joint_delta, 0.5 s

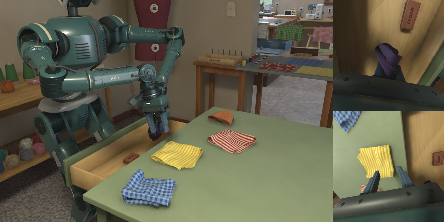R joints 76 30 -82 90 66 -82 -29, 542 -114 892, 25 2 -97, -97 1 -25, 50. L joints 90 18 -128 98 -90 54 -13, 389 78 764, -8 0 -100, -100 0 8, 20. Torso joints 389. Base. Camera 1148 -985 1362, -51 78 -35, 84 55 -2

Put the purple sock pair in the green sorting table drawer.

R501500500500501500500500 L421483511463432494528497 B500500500
